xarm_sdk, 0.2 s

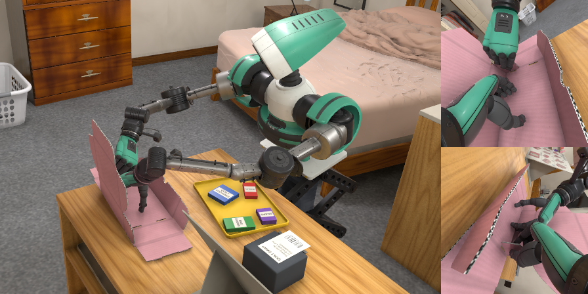R 697 -89 854, 62 -9 -78, 16 99 1, 0, tips 13 41 123, 17 52 124, 7 45 63, -10 43 55, -22 41 51. L 689 24 837, 2 -1 -100, -30 95 -2, 58, tips 15 -11 124, 21 -84 125, 3 -84 125, -12 -85 122, -25 -85 110. Base. Camera 1216 1120 1717, -53 -69 -49, -82 57 7
right.set_servo_cartesian([696.8, -88.9, 854.1, 179.2, 38.9, 170.4])
right.set_gripper_position(0)
right.move_thumb(12.9, 41.0, 122.6)
right.move_index(16.7, 52.2, 123.9)
right.move_middle(6.6, 45.1, 62.6)
right.move_ring(-10.1, 43.3, 55.5)
right.move_little(-21.8, 41.4, 50.9)
left.set_servo_cartesian([689.5, 24.3, 837.4, -179.1, 0.8, -162.5])
left.set_gripper_position(512)
left.move_thumb(14.7, -11.4, 124.0)
left.move_index(20.6, -84.3, 125.5)
left.move_middle(3.5, -84.2, 125.3)
left.move_ring(-12.1, -85.0, 121.8)
left.move_little(-24.8, -85.4, 109.9)
base.move(0.0, 0.0, 0.0)

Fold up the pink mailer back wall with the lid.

right.set_servo_cartesian([695.1, -91.2, 837.9, 180.0, 38.0, 170.7])
right.move_thumb(18.3, 66.9, 109.8)
right.move_index(21.7, 27.4, 110.0)
right.move_middle(6.6, 45.1, 62.4)
right.move_ring(-10.2, 43.6, 55.2)
right.move_little(-21.2, 40.6, 51.1)
left.set_servo_cartesian([696.9, 26.0, 814.2, -178.1, 0.0, -162.5])
left.set_gripper_position(482)
left.move_thumb(11.1, -14.3, 124.1)
left.move_index(21.1, -84.6, 125.6)
left.move_middle(4.1, -83.7, 125.7)
left.move_little(-30.9, -87.4, 108.9)
base.move(-0.2, 0.0, 0.0)
